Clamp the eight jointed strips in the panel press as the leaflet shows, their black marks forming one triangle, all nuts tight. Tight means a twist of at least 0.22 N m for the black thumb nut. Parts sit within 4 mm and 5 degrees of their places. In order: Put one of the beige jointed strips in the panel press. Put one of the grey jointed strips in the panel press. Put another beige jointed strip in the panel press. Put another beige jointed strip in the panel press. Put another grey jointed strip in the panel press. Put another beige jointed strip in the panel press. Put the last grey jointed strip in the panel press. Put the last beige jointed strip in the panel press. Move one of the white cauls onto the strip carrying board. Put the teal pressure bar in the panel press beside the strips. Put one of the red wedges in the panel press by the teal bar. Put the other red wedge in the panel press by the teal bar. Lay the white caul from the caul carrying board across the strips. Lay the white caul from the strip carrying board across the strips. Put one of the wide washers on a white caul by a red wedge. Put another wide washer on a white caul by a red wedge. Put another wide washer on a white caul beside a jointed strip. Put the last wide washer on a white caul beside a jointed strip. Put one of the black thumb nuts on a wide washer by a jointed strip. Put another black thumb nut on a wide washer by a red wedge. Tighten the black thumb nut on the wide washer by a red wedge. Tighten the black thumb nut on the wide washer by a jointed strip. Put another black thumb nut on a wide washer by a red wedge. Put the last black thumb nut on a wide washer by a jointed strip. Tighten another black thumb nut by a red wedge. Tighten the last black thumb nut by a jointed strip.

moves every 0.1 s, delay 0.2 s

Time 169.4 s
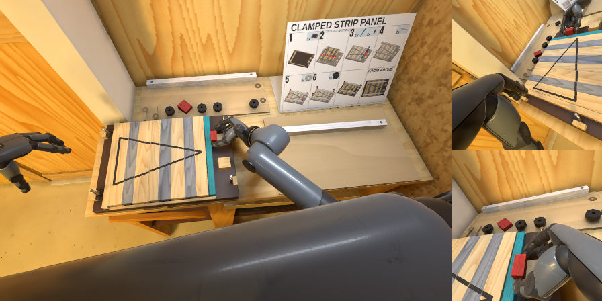C564 R491656340424565491504519598023t517519624i526572625m506545563r486543556e581615248 L388623299500600500456500410096t517513622i529394623m506393625r482393621e395592194 E488563

R500500500m500498507r500498507
Rm500500506r500499505
Rm500501505r500500504
Rr500500503
Rm500500502
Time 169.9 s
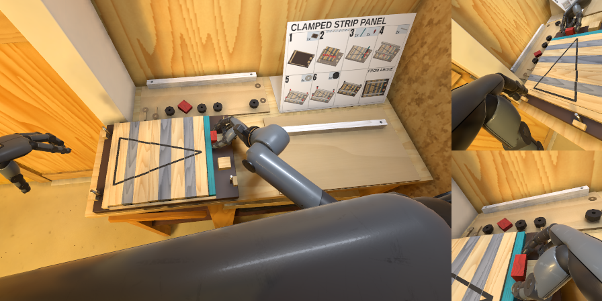C564 R491656340424565491504518598029t517515624i526577625m506543571r487540564e581615248 L388623299500600500456500410096t517513622i529394623m506393625r482393621e395592194 E488563

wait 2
R500499500
R501495500
R501489500
R501481503500498498500
R500474508501496496500t500498500i500502500
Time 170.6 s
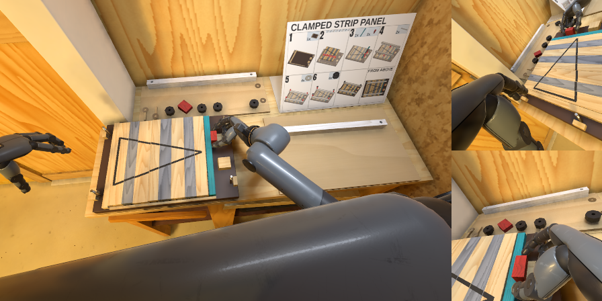C564 R491654340424565491504518598029t517515624i526577625m506544575r487540567e581615248 L388623299500600500456500410096t517513622i529394623m506393625r482393621e395592194 E488563

R490480519503490490500i500503500
R478492528505484483500t500498500
R471498534507481481500
R470499534508480481500
R470498533509480481500
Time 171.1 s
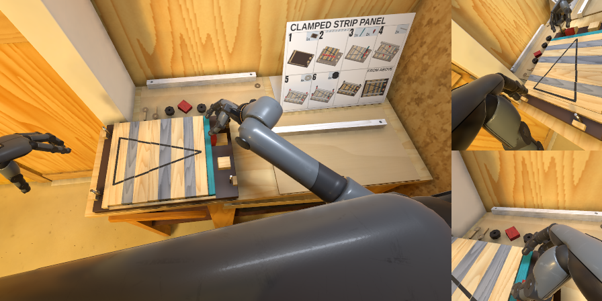C564 R485646349440578483489513599032t516513624i527580625m506544575r487540567e581613265 L388623299500600500456500410096t517513622i529394623m506393625r482393621e395592194 E488563

R471498531511481482500
R471499531512481483500
R471500531513481483500
R471502531514481484500
R472506529514481486500
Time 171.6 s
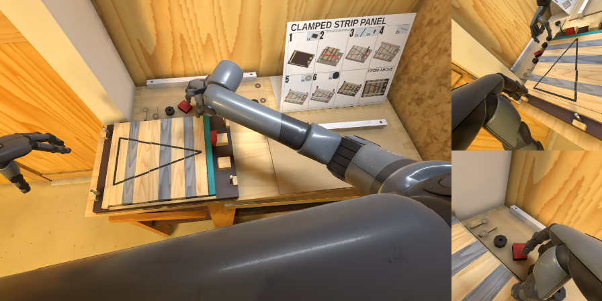C564 R472647365474595483459505591033t516513624i527580625m506544575r487540567e567604296 L388623299500600500456500410096t517513622i529394623m506393625r482393621e395592194 E488563

R480516520510486491500
R489525510506493495500
R496520503
R499508500502499501500
R501501499501500501500e503499501
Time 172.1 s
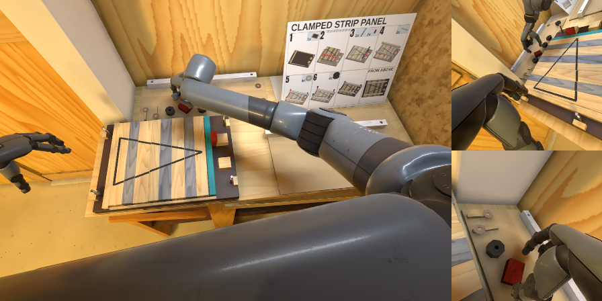C564 R461655378499600499436501576033t516513624i527580625m506544575r487540567e550596307 L388623299500600500456500410096t517513622i529394623m506393625r482393621e395592194 E488563

Re503499502
hold
R499501500 L500500500
R499506500500499500500
R500513500
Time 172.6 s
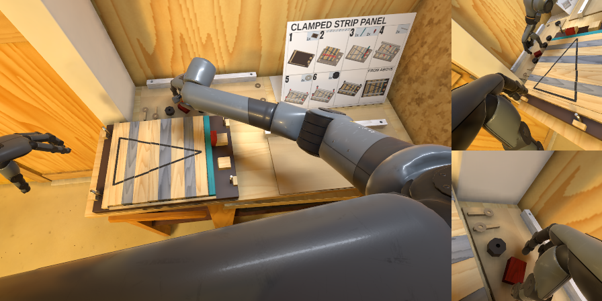C564 R461656378499600500435499576033t516513624i527580625m506544575r487540567e550595308 L388623299500600500456500410096t517513622i529394623m506393625r482393621e395592194 E488563

R500517501500499500500
R500516502
R500510501
Rt500503500i500498500
Rt500506500i499495500
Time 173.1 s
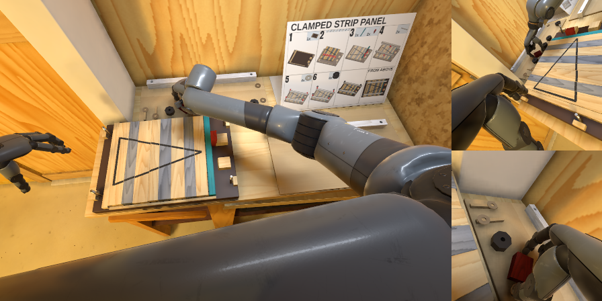C564 R460662379499600500434499575033t516513624i527580625m506544575r487540567e547596307 L388623299500600500456500410096t517513622i529394623m506393625r482393621e395592194 E488563

hold
Rt500505500i499495500
Rt500504500i499495500
Rt500504500i499495500
Rt501503499i500497499
Rt501510498i499490498m500500497r500500498
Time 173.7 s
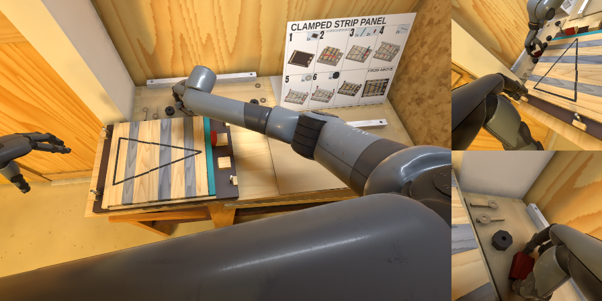C564 R460663378499600500434499575024t516519624i526574625m506544575r487540567e547596306 L388623299500600500456500410096t517513622i529394623m506393625r482393621e395592194 E488563

Rt502518496i499483496r500500497
Rt502519496i499482496m500500497
R500498500t502520496i498481495m500500497r500500497
R500486498500499500500t503520496m500500497r500500497
R500472494500497500500m500500497
R502470475500488500500m500500497r500500497
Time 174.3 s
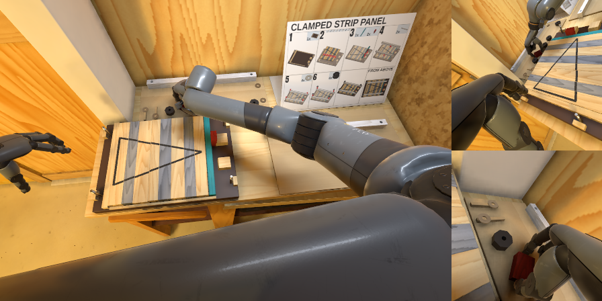C564 R460663378499600500434499575021t515521623i526572625m506544572r487541564e547596306 L388623299500600500456500410096t517513622i529394623m506393625r482393621e395592194 E488563

R505478454499479500500
R506486440499473500500t505520496m500500497r500500497e540497498
R506490436499471500500e537493498
R506493436499470500500m500500497r500501498
R505495438499471500500
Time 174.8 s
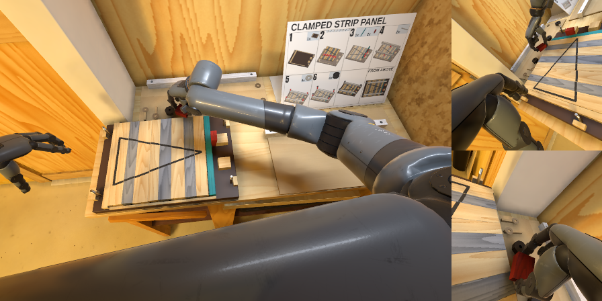C564 R462651361498600500416499554021t515521623i526572625m506544567r487541559e562595306 L388623299500600500456500410096t517513622i529394623m506393625r482393621e395592194 E488563

R504500450499477499500
R503505465498483499500i498480495m500501499r500501499
R501505481498490500500
R500503494
R500501499
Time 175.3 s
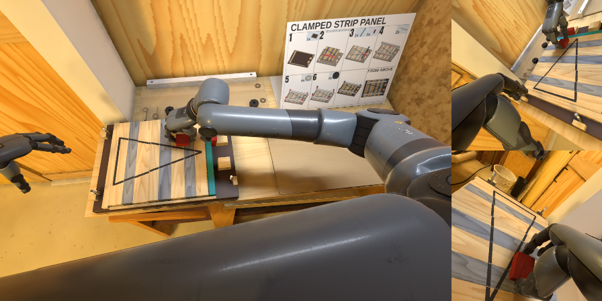C564 R465649334499600499401499514021t516521624i526572625m506544564r487542557e574593305 L388623299500600500456500410096t517513622i529394623m506393625r482393621e395592194 E488563

hold
R500500500
R500505500
R500510499501500501500
R501511499
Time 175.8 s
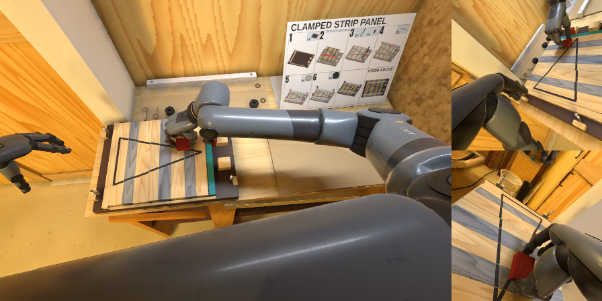C564 R465650331499600498400499509021t516521624i526572625m506545563r486542557e575592305 L388623299500600500456500410096t517513622i529394623m506393625r482393621e395592194 E488563

R501508500t504516497i499484496
R500504500t501506499i499494499
Rt500499500i500501500
Ri500501500
Rt500498500i500502500
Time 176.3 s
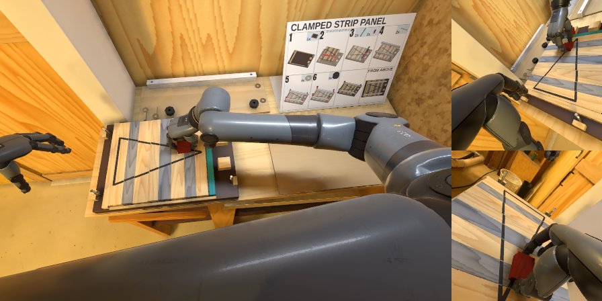C564 R465654331498600499400498509023t516520624i526573625m506545563r486542557e574594304 L388623299500600500456500410096t517513622i529394623m506393625r482393621e395592194 E488563

Rt500498500i500502500
Rt500494500i500505500m500500501r500500501
Rt501495500m500499505r500499505
Ri500502500m500500506
Rt501499500m500500506r500499505
Rm500500506r500499505
Rm500500505r500499505
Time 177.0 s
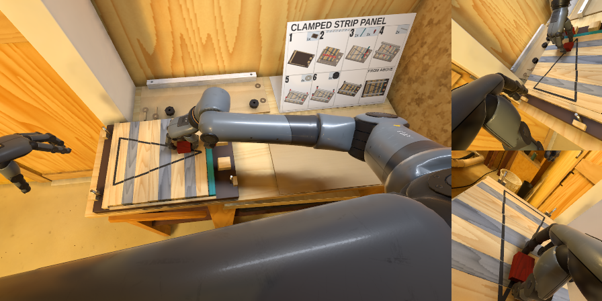C564 R465654331498600499400498509031t516514624i526579625m506544566r487542559e574594304 L388623299500600500456500410096t517513622i529394623m506393625r482393621e395592194 E488563

Rm500500504
Rm500500502
hold
hold
R500486500501503499500
R500474499502508498500t500503500i500497500
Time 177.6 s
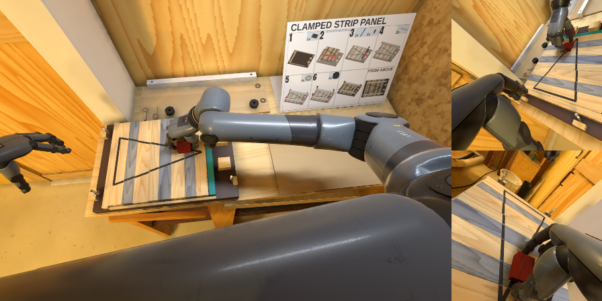C564 R465654331498600499400498509032t517513624i526579625m506544575r487540566e574594304 L388623299500600500456500410096t517513622i529394623m506393625r482393621e395592194 E488563

R499480498505517496500i500496500
R498492498507525495500t501510499i499490499m500500498r500500498
R497497498508529494500t500501500i500498500m500499500r500500501
R497497498508530494500t500499500i500502500m500500501r500500501
R497497498508531494500t500497500m500500501r500500501
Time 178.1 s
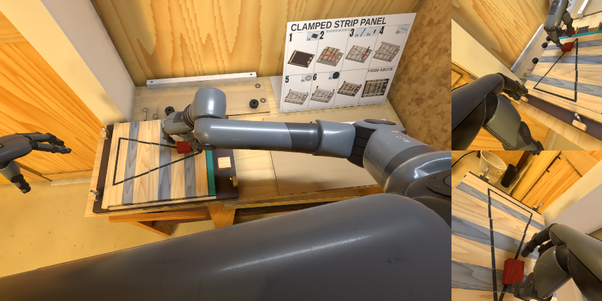C564 R465647331504600505405502532026t517517624i526574625m506544574r487540566e573598301 L388623299500600500456500410096t517513622i529394623m506393625r482393621e395592194 E488563

R497498498509531494500t500499500i500502500
R497499498509530494500e465512493
R497498499508530493500
R497498499508530493500
R496498499508530494500
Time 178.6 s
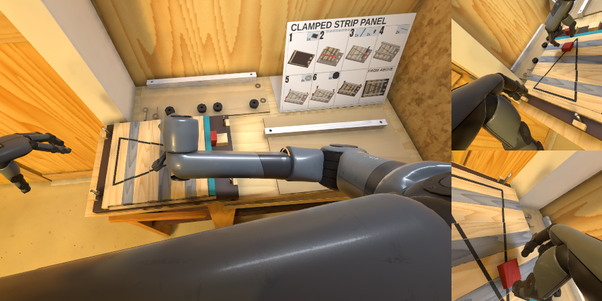C564 R464645330520597513439502579027t517517623i526576625m506544575r487540567e559607293 L388623299500600500456500410096t517513622i529394623m506393625r482393621e395592194 E488563

R496498499508530493500
R497499500508529493500
R498503500507523495500e466495494
R499507499504516496500e478493499
R500505500502509498500e488495501
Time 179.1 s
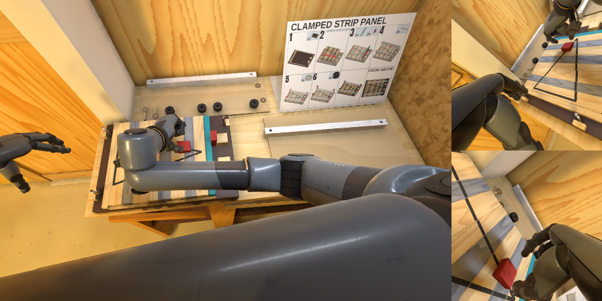C564 R463643330538592510490493599027t517517623i526576625m506544575r487540567e537609289 L388622299500600500456500410096t517513622i529394623m506393625r482393621e395592194 E488563

R500502500e496498501
hold
hold
R500507500e500498504
R500515500500501500500e500497506
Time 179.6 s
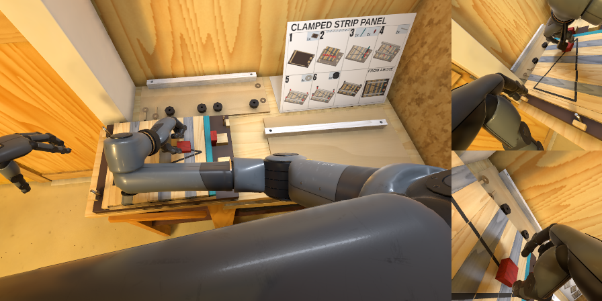C564 R463645330542590508506489599027t517517623i526576625m506544575r487540567e531607288 L388623299500600500456500410096t517513622i529394623m506393625r482393621e395592194 E488563

R500519501e499498504
R500517501499501500500e499498503
R501510500e499498502
R500503499500500500500t500503500i500497500
Rt500505500i500495500
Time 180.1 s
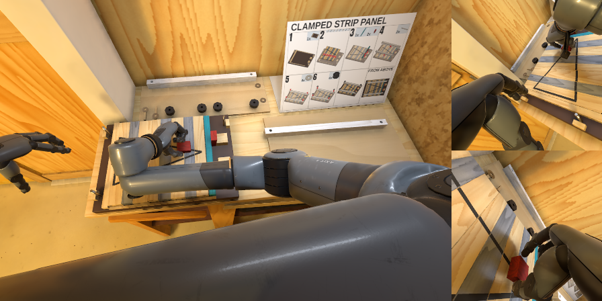C564 R463652330543590507507489599027t517517623i526576625m506544575r487540567e530606290 L388623299500600500456500410096t517513622i529394623m506393625r482393621e395592194 E488563

Rt500505500i500495500
Rt500504500i500495500
Rt500504500i500495500
Ri499496499
Rt501511498i499489497m500500497r500500497
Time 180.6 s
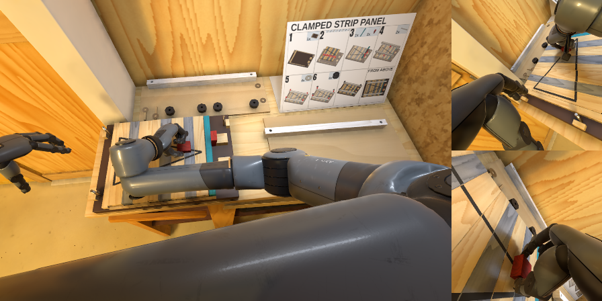C564 R463653330543590507507489599020t517521624i526571625m506544575r487540567e530606290 L388623299500600500456500410096t517513622i529394623m506393625r482393621e395592194 E488563

Rt502518495i499483494
R501498500t502519495i498482494m500500497r500500497
R503485499500500503500t503520495i499481494m500500497r500500497
R506474498499500508500m500500497r500500497
R514481496498500517500m500500497r500500497
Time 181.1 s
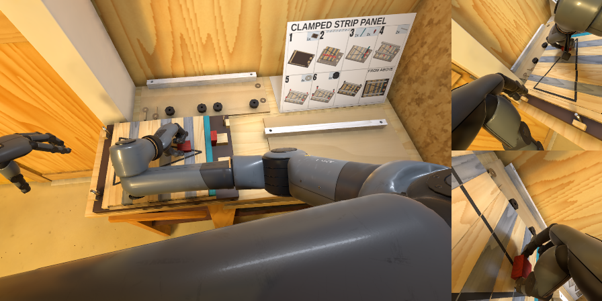C564 R463652330542590507507489599017t515523623i525568624m506544572r487540564e530606290 L388623299500600500456500410096t517513622i529394623m506393625r482393621e395592194 E488563

R522493493497500525500m500500497r500500497
R527499492497501530500e564515483
R527500491497501531500m500500497r500501497e567511477
R526501491497500531500e567505470
R525502491497500531500m500500497e566499465
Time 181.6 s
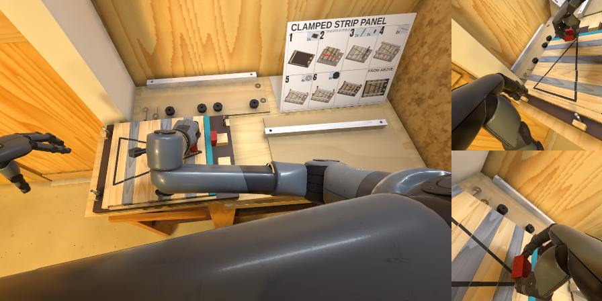C564 R470646327508600503510496599017t515523623i525568624m506544567r487540559e553612287 L388623299500600500456500410096t517513622i529394623m506393625r482393621e395592194 E488563

R525502491497501531500t505520495m500501498r500501499e564492461
R525503491496501531500
R525503492496500531500
R524504492496500531500
R523505491496500531500
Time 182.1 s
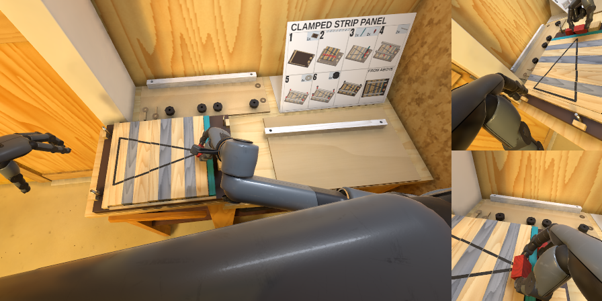C564 R482646322451587497510509599018t516523623i525568624m506545564r487542557e588610267 L388623299500600500456500410096t517513622i529394623m506393625r482393621e395592194 E488563

R522506491496500530500
R518510493497500524500
R512514496498500516500
R506510498499501509500
R502504500
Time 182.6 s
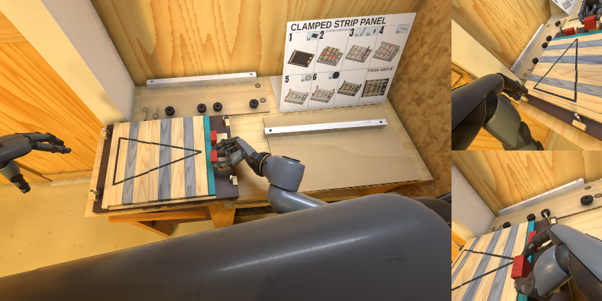C564 R493648318412547491501520598018t516523623i525568624m506545564r487542557e602601245 L388623299500600500456500410096t517513622i529394623m506393625r482393621e395592194 E488563

hold
hold
hold
R499502500499501499500
R499505500497502498500
R499506500
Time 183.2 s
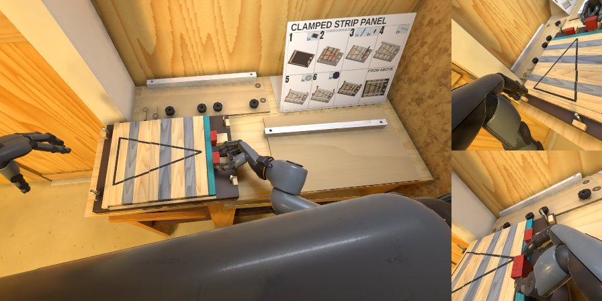C564 R494650317410542492501520598018t516523623i525568624m506545564r487542557e601602241 L388623299500600500456500410096t517513622i529394623m506393625r482393621e395592194 E488563

R499505500
R500505500
R500506500
R500506500
R500506499
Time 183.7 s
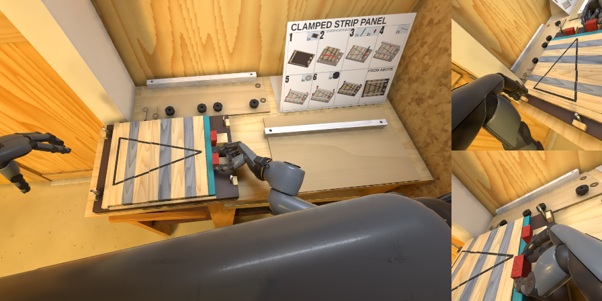C564 R493653318410544492503523597018t516523623i525568624m506545564r487542557e600603241 L388623299500600500456500410096t517513622i529394623m506393625r482393621e395592194 E488563

R500505500
R500504500
hold
hold
R500500500
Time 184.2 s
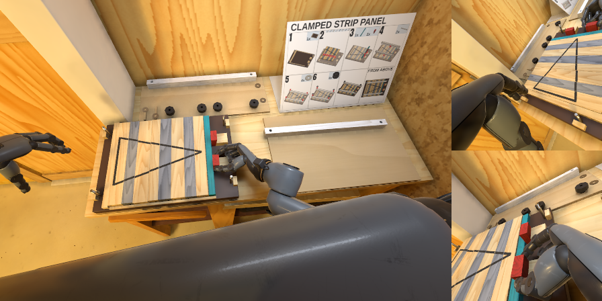C564 R493655318410544493503522597018t516523623i525568624m506545563r487542557e599604240 L388623299500600500456500410096t517513622i529394623m506393625r482393621e395592194 E488563

hold
hold
hold
hold
hold
Rt503511498i499489498
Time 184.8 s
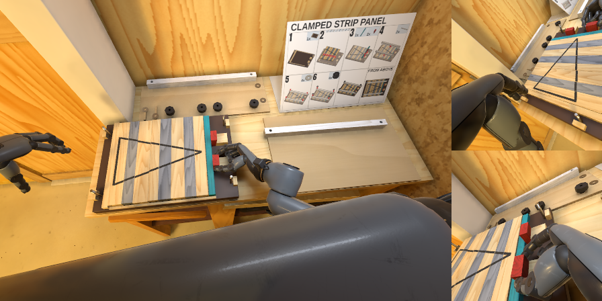C564 R493655318410544492503523597018t516523623i525568624m506545564r487542557e599604240 L388623299500600500456500410096t517513622i529394623m506393625r482393621e395592194 E488563

Rt500501500i500499500
Rt500499500i500501500
Rt500498500i500501500
Rt500498500i500501500
Rt500498500i500502500
Rt501494500i501506500m500500502r500498503
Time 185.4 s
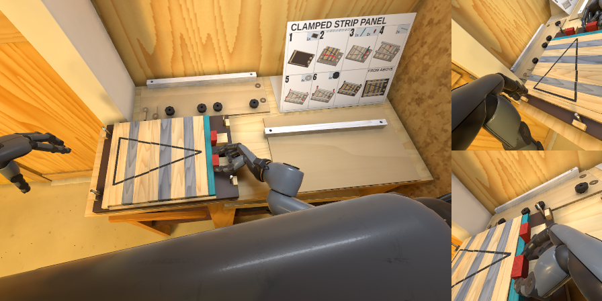C564 R493655318410544492503523597021t516521623i526571625m506545564r487542557e599604240 L388623299500600500456500410096t517513622i529394623m506393625r482393621e395592194 E488563

Rt501495500m500499508r500498507
Rm500499507r500499508
Ri500502500m500500511r500500506
Rm500501509r500500506
Rr500500506
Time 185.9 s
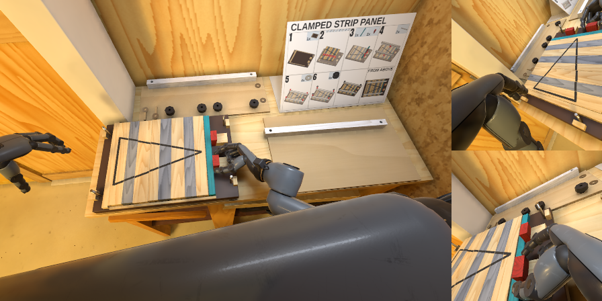C564 R493655318411544492503523597029t517515623i526577625m506544569r487540563e599604240 L388623299500600500456500410096t517513622i529394623m506393625r482393621e395592194 E488563

Rm500501505r500501505
Rr500501502
hold
Rm500500502
Rm500500501r500500499
hold
R499499500
R500493500m500500499r500500499
R503484504500501500500r500500499
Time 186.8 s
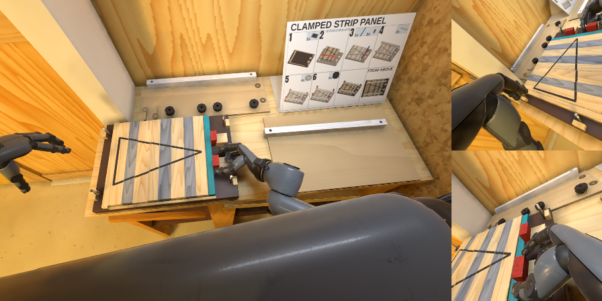C564 R493655318411544493503523597030t517515623i526577625m506544580r487541568e599604240 L388623299500600500456500410096t517513622i529394623m506393625r482393621e395592194 E488563

R508476511501502498500m500500495
R514479523501505493500t500496500i500505500
R518490542502511487500
R519499556503514483500e491509527
R519502560503515481500e487511535
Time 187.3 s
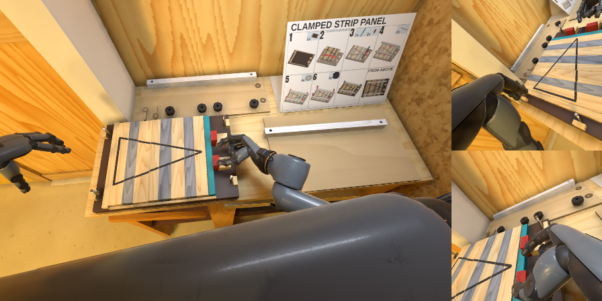C564 R496647321412547495506522597030t517515623i526577625m506544577r487541567e603601244 L388623299500600500456500410096t517513622i529394623m506393625r482393621e395592194 E488563

R519503561502515481500e483511539
R520503560500516481500e479510542
R520503560499516480500e475508545
R519504561498515480500e471506547
R518504561498515481500e467502549
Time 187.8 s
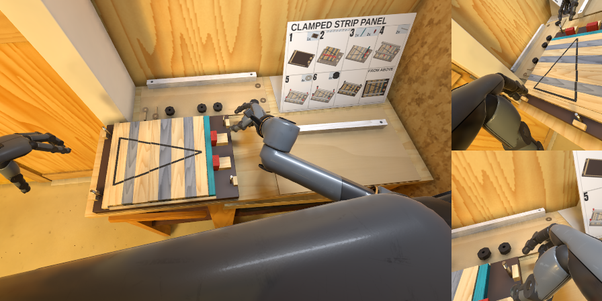C564 R508649355436574519540511591036t517511623i527582625m506544575r487541567e596606262 L388623299500600500456500410096t517513622i529394623m506393625r482393621e395592194 E488563

R519505561497516481500e463497551
R519505562495516481500e458492552
R518505562494515481500e452486553
R516505555494513483500e451481547
R512506543496511487500e456481536
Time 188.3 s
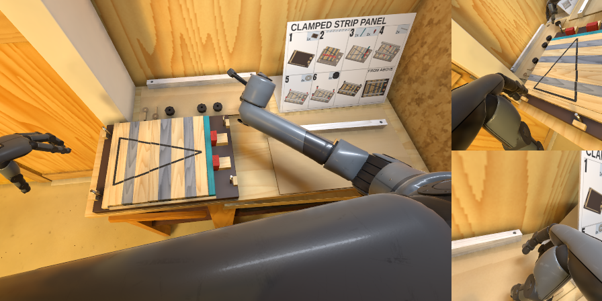C564 R520652389473592527565497576036t517511623i527582625m506544575r487541567e577605289 L388623299500600500456500410096t517513622i529394623m506393625r482393621e395592194 E488563

R508506527497507492500
R504503511499503496500
hold
hold
hold
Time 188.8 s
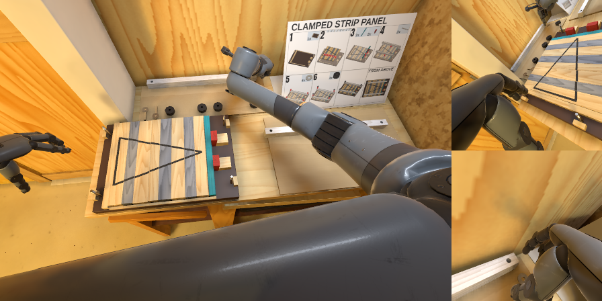C564 R527655408496597522575488565036t517511623i527582625m506544575r487541567e559597305 L389623299500600500456500410096t517513622i529394623m506393625r482393621e395592194 E488563

R500511503
R499521505
R497519503
R496511500
R494504497
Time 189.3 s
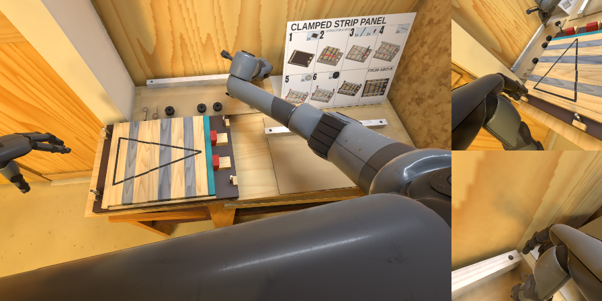C564 R527659409497597523575488565036t517511623i527582625m506544575r487541567e555597306 L388622299500600500456500410096t517513622i529394623m506393625r482393621e395592194 E488563

R492501494
R490500492i500499500
R490500492
R491500491i500498500
R491500491
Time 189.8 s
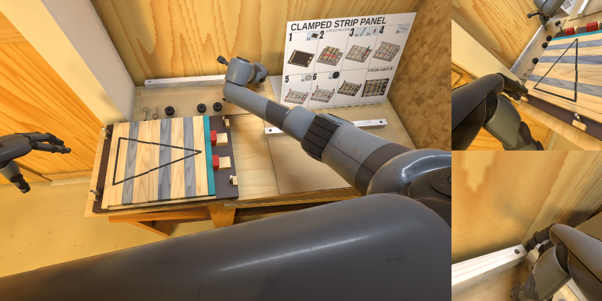C564 R524662408497597523575487565036t517511623i527583625m506544575r487541567e553598305 L388622299500600500456500410096t517513622i529394623m506393625r482393621e395592194 E488563

R491500491
R491500492i500498500
R495500500
R500500508i500498500
R501500514
